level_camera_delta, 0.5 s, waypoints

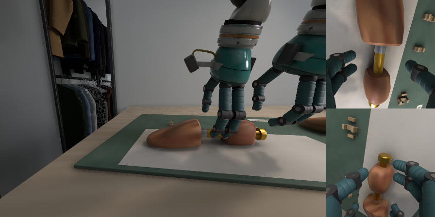R 234 54 267, -8 92 39, 16 40 -90, 38, tips 0 -28 145, 12 27 147, -12 27 147. L 113 70 275, -6 94 34, -2 -34 94, 77, tips 0 48 145, 12 -46 147, -12 -46 147. Base. Head 0 10. Camera 145, 0 18 98, 100 0 0

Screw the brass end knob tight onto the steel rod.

R500500500500500500499t500500500i500500500m500500500 L501488501492529508499t500500500i500500499m500500500 B500500500 E500500
